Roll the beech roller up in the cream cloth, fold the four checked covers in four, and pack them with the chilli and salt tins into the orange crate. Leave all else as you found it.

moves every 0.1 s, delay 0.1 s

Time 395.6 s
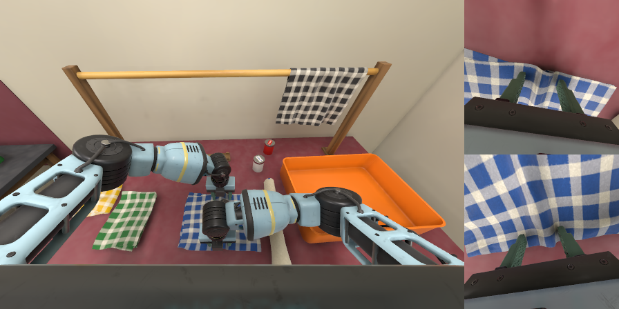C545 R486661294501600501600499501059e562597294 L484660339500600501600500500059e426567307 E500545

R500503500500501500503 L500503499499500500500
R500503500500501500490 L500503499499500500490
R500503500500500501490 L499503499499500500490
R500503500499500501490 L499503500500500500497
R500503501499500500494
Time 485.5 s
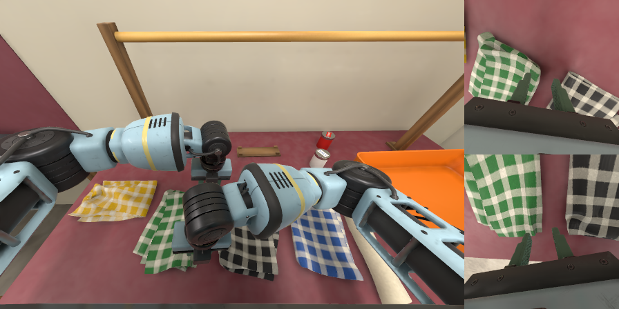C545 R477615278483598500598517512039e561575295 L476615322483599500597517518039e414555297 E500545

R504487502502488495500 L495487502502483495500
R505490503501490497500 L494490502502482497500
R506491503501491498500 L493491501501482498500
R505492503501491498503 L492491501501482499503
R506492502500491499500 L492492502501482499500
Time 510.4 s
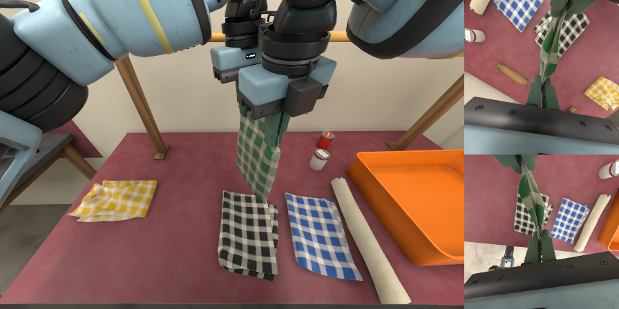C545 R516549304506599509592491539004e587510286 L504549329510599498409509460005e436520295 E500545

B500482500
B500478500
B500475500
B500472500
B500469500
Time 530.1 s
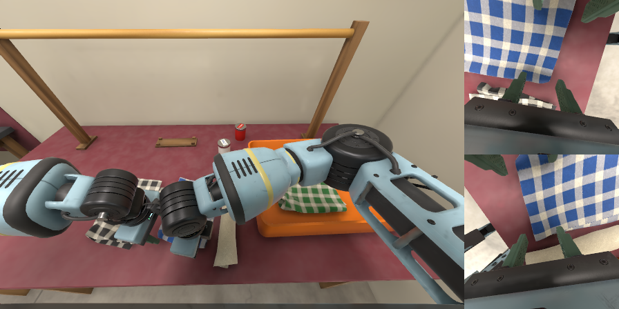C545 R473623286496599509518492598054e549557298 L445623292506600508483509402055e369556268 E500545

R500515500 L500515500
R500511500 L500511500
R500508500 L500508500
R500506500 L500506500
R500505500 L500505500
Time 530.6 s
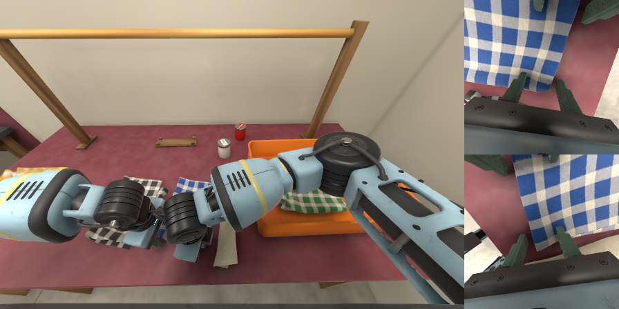C545 R473630286496599510519491598054e548559298 L445630292506600508482509402055e369558269 E500545

hold
R500502500
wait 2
R500502502 L500502502
R501502503500500500495 L500502503500500500494
R501502505501500500500 L501502504
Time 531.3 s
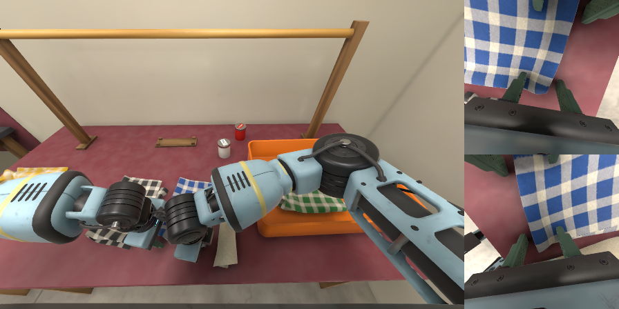C545 R473631286496599509518492598054e548560298 L445631292506600508482508402055e369559269 E500545

R501502506502501500488 L501502506501500500487
R501502506 L501502506502500499500
R501502505502500499493 L501502505502500499493
R501502506502500499500 L501502507503500499500
R501502505502500500493 L501502506503500499493
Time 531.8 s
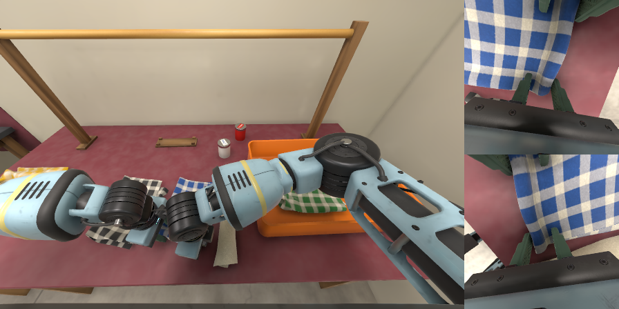C545 R473631288497599511519489598036e548559298 L445631294506599509482509402036e370559270 E500545

R502502507503500500500 L501502507504500499500
R502502506503500499494 L501502507504500499492
R502502506504500499500 L501502506504500499500
R501502506504500499492 L501502505504500499493
R501502507504500499500 L501502506504500499500
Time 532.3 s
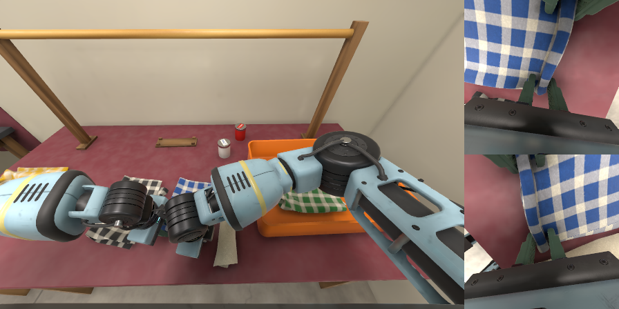C545 R473631290497599517518484597018e547558299 L446631296507599514482515403017e370560269 E500545

R501502505503500499492 L501502505503500499491
R501501504502501500492 L501501505502500499492
R501502503500501500494 L500501503501500500495
R501501502500500500494 L499501501501500500494
L499501500
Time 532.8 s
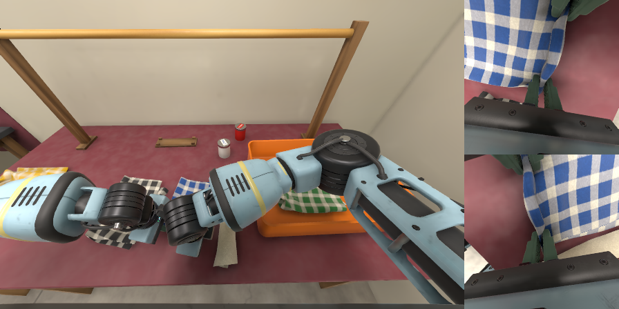C545 R473630292498598520519481596005e547557298 L446631298508598518482519404005e369560269 E500545

L499500500
R502502501
R502502501500500499490
L499500500499500501490
hold
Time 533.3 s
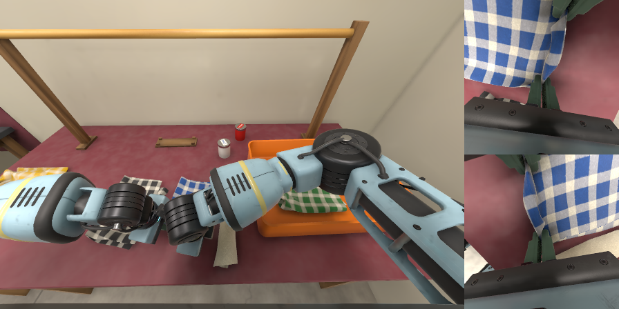C545 R473630292498598521518480596004e547557298 L446630298508598518482520404005e369560269 E500545

hold
R501502500 L499501500500500500500
R501500500 L499499500
R501496502499501500500 L498494501499500500500e501493501
R500489503498501500500 L498488503498500501500
R500483504497501500500 L498482504497500501500
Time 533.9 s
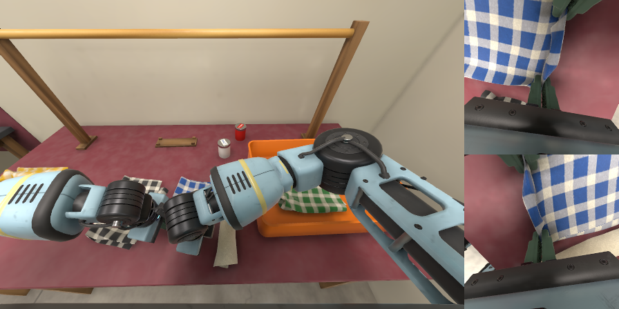C545 R474629292498598520519481596004e548557298 L446629298508598517482518403004e369559269 E500545

R500479505497501500500 L498478505497501501500
R499477506497501500500 L498476506497501501500
R499479505497501500500 L498478505497501501500
R500484504 L498483504
R500489503498500500500 L499489503499500500500
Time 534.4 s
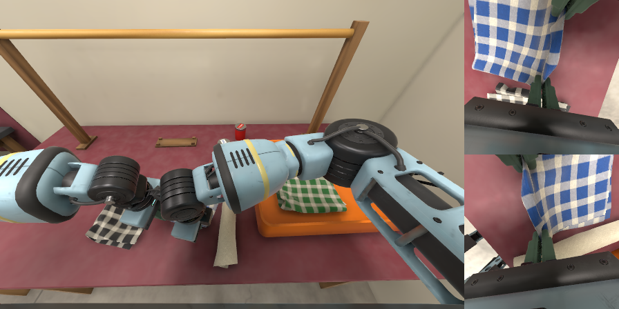C545 R473617295497599515520486597004e549552299 L445617300507599512480513403004e369553270 E500545

Re500494500 L499495501
hold
hold
hold
R500492504 L499492504499500501500
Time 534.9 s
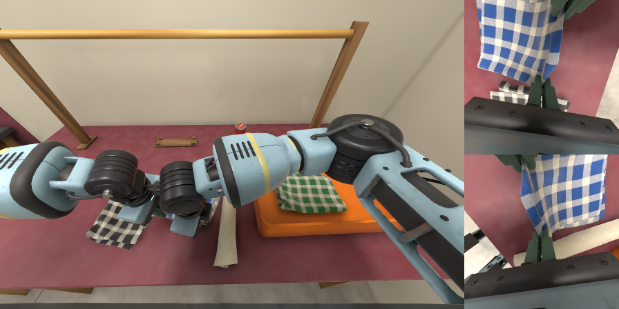C545 R473616296497599513520488597004e550550299 L445615301507599511481513403004e369552270 E500545

R500483509499501500500 L499483509
R500474513498501500500 L499473513498501501500e504484505
R500468515498501500500 L498468516497501501500e504481505
R500465516498501500500 L499465518497501501500
R500465516497502500500 L500465518498501501500
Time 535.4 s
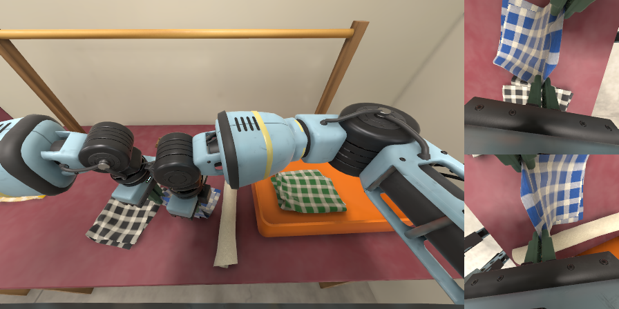C545 R472603301496599511521490597004e551545299 L445603307507599508480509403004e371546271 E500545

R502466516497504500500 L501465519498503501500
R503465516498505500500 L502465520498506501500
R505465516498506500500 L505466521498507501500
R507466515498507500500 L508466521498507501500
R509467512498508500500e504483498 L510467520498507502500
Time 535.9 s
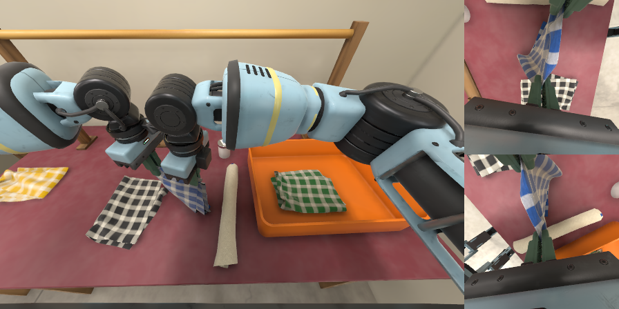C545 R474584310496600506529495596004e552537299 L447584317506600503471505404004e376538276 E500545

R509469508498508500500e507481497 L511469518498507502500e521483514
R511471504499510500500 L513471515499510501500e521483512
R512470501500513500500 L516470513500512500500e521483511
R515473498500514499500 L519473511500514500500
R517473497500514499500 L522473511501514500500
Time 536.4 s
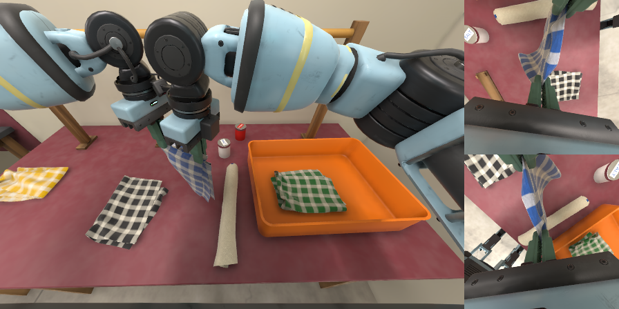C545 R480568312496600505546497589004e556528297 L454567325505600499454502411004e388531284 E500545

R519477497500515499500 L525478510501514500500
R520478497500515499500 L527478510501514500500
R521482496500514499500 L528482509501514500500
R521486497500514499500 L529486508502514499500
R522489497500514498500 L530489508502514499500
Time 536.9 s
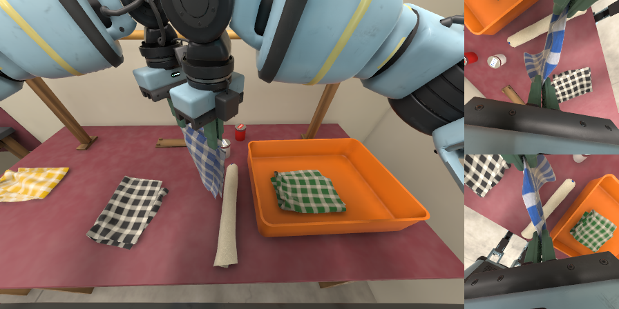C545 R490556311498600507567496574004e563521295 L469556330506600499433503426004e402524290 E500545

R523492497501515497500e517485492 L531491508502514498500
R524493497501514497500e519480489 L534493508502513498500
R526494497501514498500e520484490 L535493507503513498500
R527495497501514498500 L537494507503514498500
R527497497500514498500 L537497506502513498500
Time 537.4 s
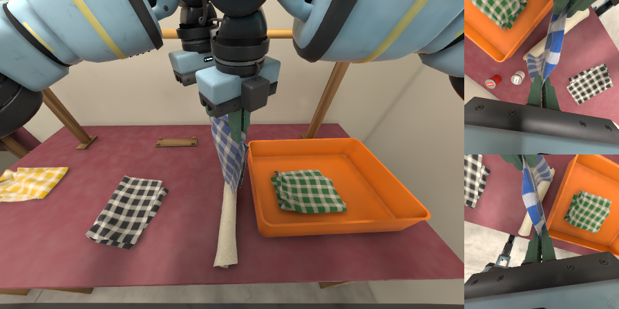C545 R502551310503600509584493554004e573513291 L487551333509600500416507446004e419522294 E500545

R522498497500511498500 L530499505502511498500
R515500498500508498500 L521500504502507499500
R507501498 L510500503501504499500
R502501498500502499500
L499501502501500500500
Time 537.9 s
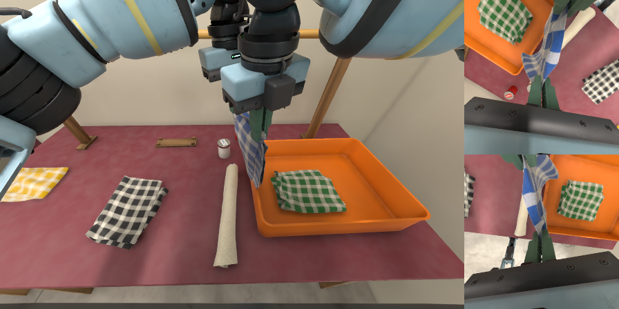C545 R510550309507599509591490541004e580512289 L499550335511599499409510459004e432521295 E500545

hold
hold
hold
hold
hold
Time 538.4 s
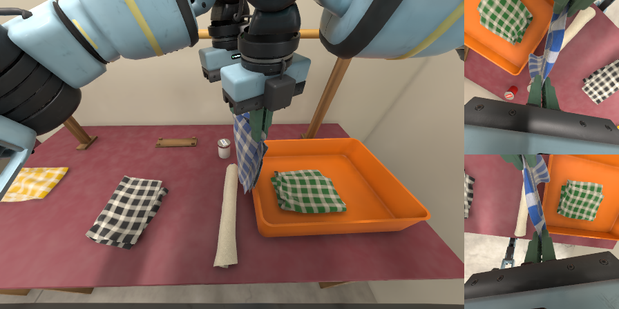C545 R510550309507599509591490540004e580512288 L499550334511599500409510459004e432521295 E500545

hold
hold
hold
hold
hold
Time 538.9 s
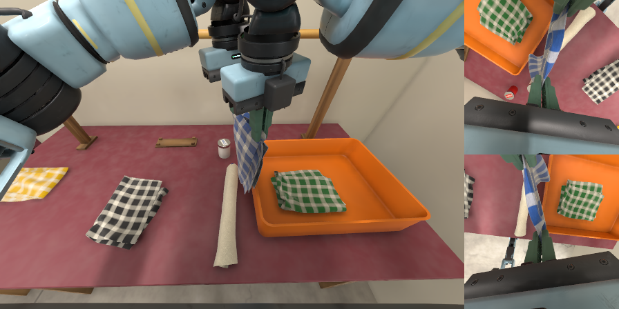C545 R510550309507599509591490540004e580512288 L499550334511599500409510459004e432521295 E500545

hold
hold
hold
hold
hold
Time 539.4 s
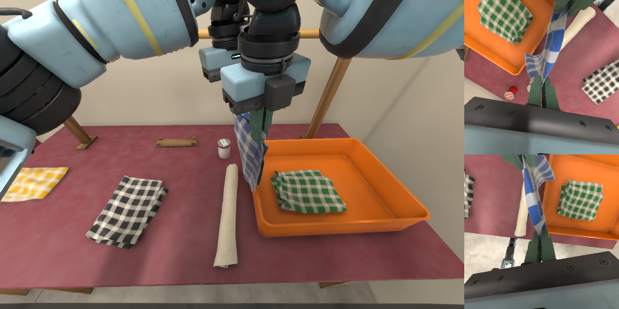C545 R510550309507599509591490540004e580512288 L499550334511599500409510459004e432521295 E500545

hold
hold
hold
hold
hold
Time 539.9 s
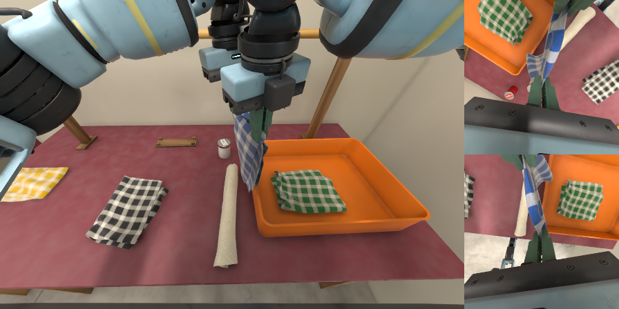C545 R510550309507599509591490540004e580512288 L499550334511599500409510459004e432521295 E500545

hold
B500499499
B503496494
B508490483
B513483471
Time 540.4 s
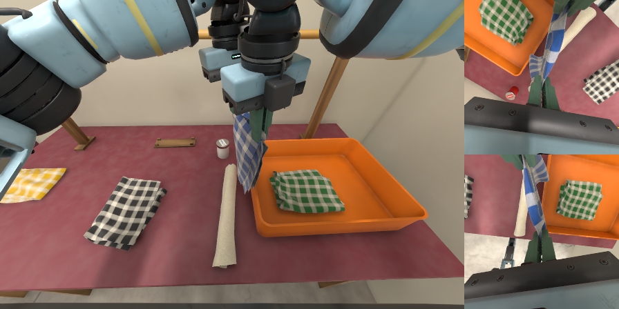C544 R510550309507599510591489540004e581512289 L499550335511599500409510459004e432521296 E500545

B517476460
B521470451
B523466446
B524465444
B523465444
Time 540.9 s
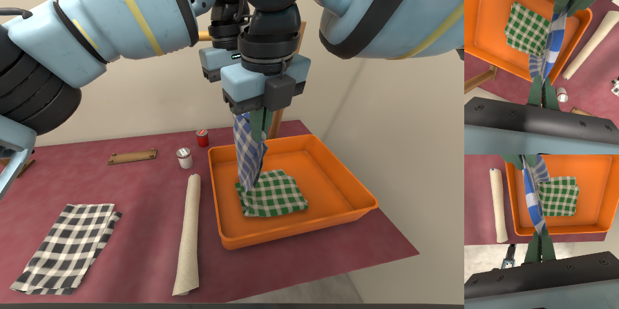C545 R510550309507599509591490540004e580512288 L499550334511599500409510459004e432521295 E500545

B522468446
R500501498 B519472452
B516477461
B512483472
B507490484
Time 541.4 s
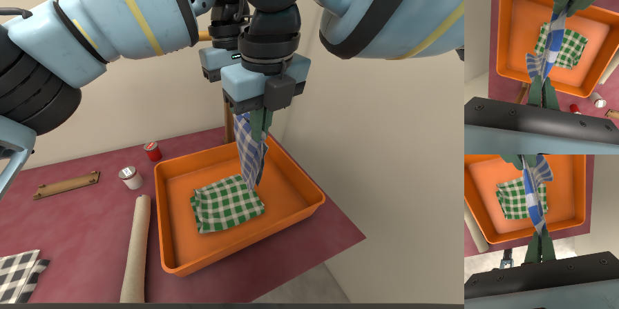C545 R510550309507599509591490541004e578512288 L498550334511599500409509459004e429521294 E500545

hold
hold
hold
hold
hold
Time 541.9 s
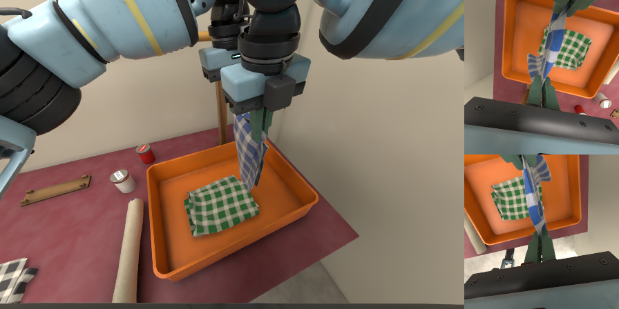C545 R510550309507599509591490540004e580512289 L499550335511599500409510459004e432521296 E500545

hold
hold
hold
R500500500500500500500 L500500500500500500500
hold
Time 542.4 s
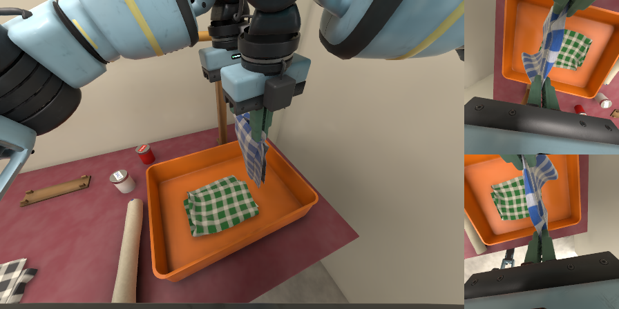C545 R510550309507599509591490540004e580512289 L499550334511599500409510459004e432521295 E500545

hold
hold
hold
hold
hold
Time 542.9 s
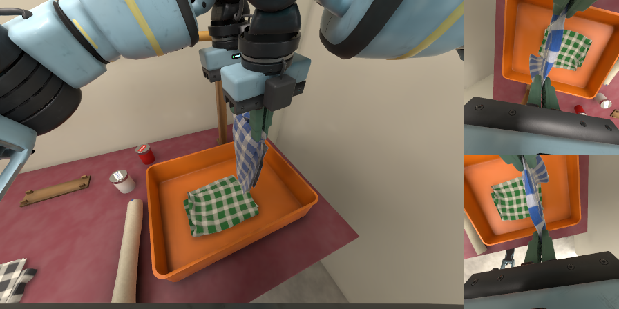C545 R510550309507599510591490541004e580512288 L499550334511599499409510459004e432521295 E500545

hold
hold
hold
hold
hold
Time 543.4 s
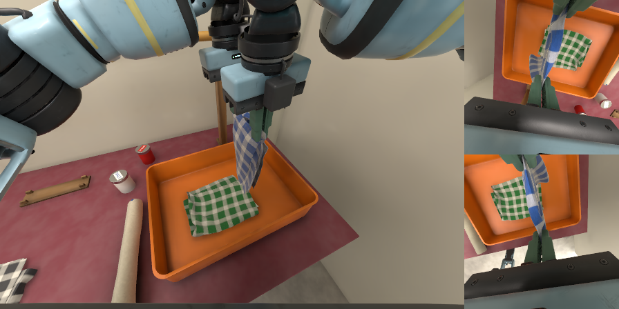C545 R510550309507599510591490541004e580512288 L499550334511599499409510459004e432521295 E500545

hold
hold
hold
hold
hold
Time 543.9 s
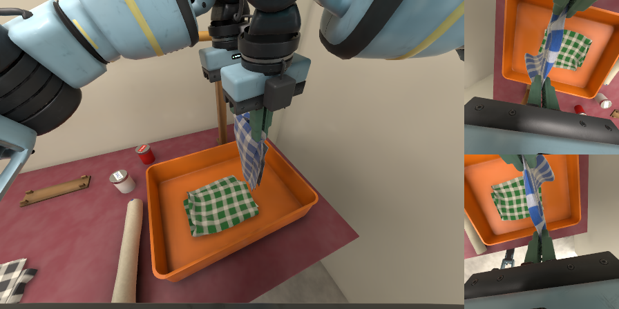C545 R510550309507599510591490541004e580512288 L499550334511599499409510459004e432521295 E500545

hold
hold
hold
hold
hold
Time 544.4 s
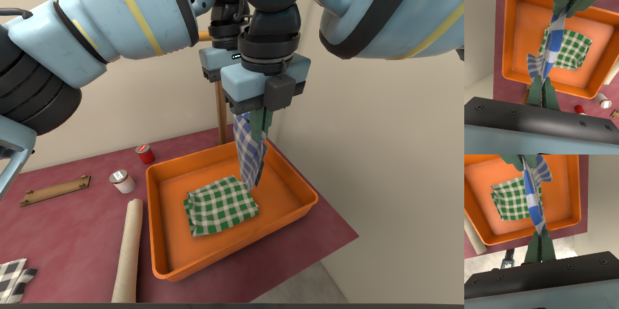C545 R510550309507599510591490541004e580512288 L499550334511599499409510459004e432521295 E500545

R505507501500500498500 L505506502501500498500
R510514503501501496500 L510514504502500497500
R515522506502501495500 L515521507503501495500
R517526506503501494500 L519525508503501493500
R518527507503501493500 L519526508503501493500
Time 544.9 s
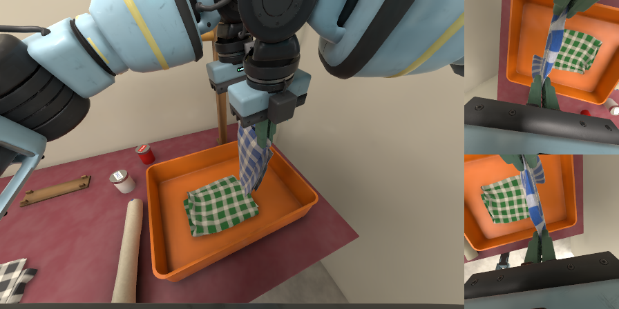C545 R515557311512599512590484540004e582514289 L504556336517599502410516460004e432524296 E500545

R517526506503501494500 L517526507503501494500
R516525506502500494500 L516525506503500494500
R516524506502500495500e506508501 L515524506502500494500
R514524506502500495500e505507501 L513523506502500495500
R510523505502500495500e502507502 L511523504502500495500
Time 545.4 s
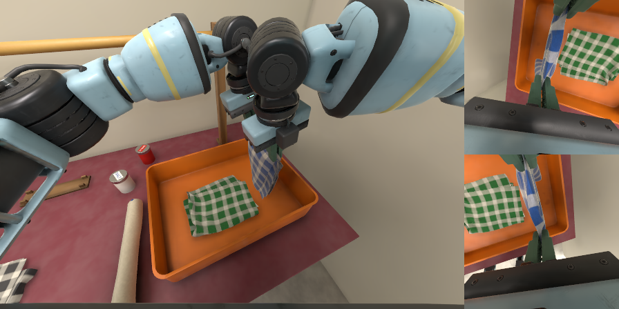C545 R524572315524596517588471538004e586520290 L513571340528596506412528461004e433535299 E500545

R505522502501500496500 L505521502502500496500
R499521499501500497500 L499520500502500497500
R493520497 L493519497
R489520495501500499500 L489520495501500499500
R484519493 L483518493500500499500
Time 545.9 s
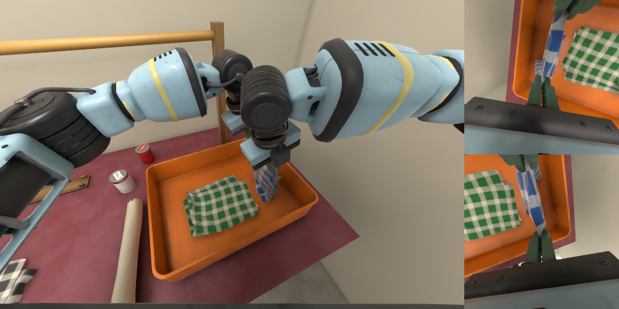C545 R524582315528594518587467537004e584523292 L513581340532594509414533462004e429541299 E500545

R479518490 L479518491
R476517490 L476518490
R476519490e474507507 L476519489
R476521490e474508507 L476520489
R477522489e476510505 L476521489
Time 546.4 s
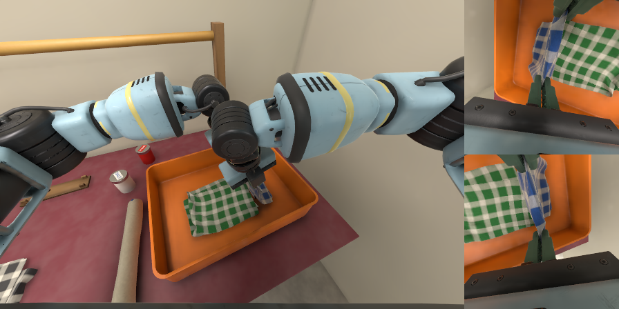C545 R511594309529594519586466537004e571529297 L500593335533594509414534462004e412548297 E500545

R477522490 L477523490
R477521491 L478522490
R478522490 L478522490
R479522490 L478522490
R479523491500500499500 L478522491500501499500
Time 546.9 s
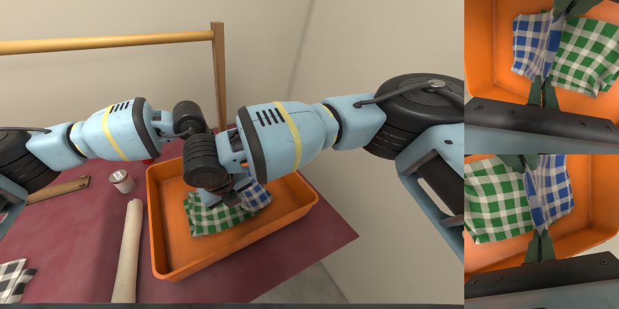C545 R498605304529594519586466537004e557536299 L487605329533594509414533462004e399555292 E500545

R478523491 L479522491
R479522491 L480522491501500499500e480508488
R481521492 L481521491
R483519493501500499500 L483519492500500499500
R485518493 L485518493500500499500
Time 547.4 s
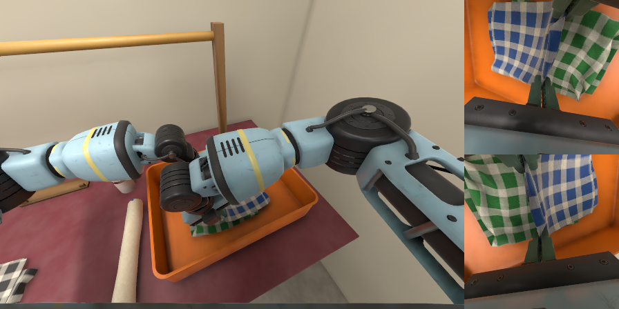C545 R489617300530594519586465537004e547543299 L478616325534594510414535462004e391559287 E500545

R487516494 L487516495
R489514495500500499500e483507496 L489515495501500499500
R492511497 L492511496
R494507498 L494507497
R498504499501500500500 L498503499
